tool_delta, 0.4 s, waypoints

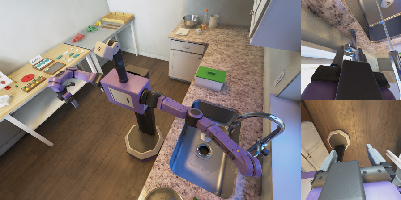R -662 785 664, 0 100 0, -89 0 46, 94. L 483 826 238, 53 77 35, -37 -17 92, 40. Base. Camera 1945, -6 76 64, 100 7 0

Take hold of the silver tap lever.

R500500500 L500498529500500500496 B500500500
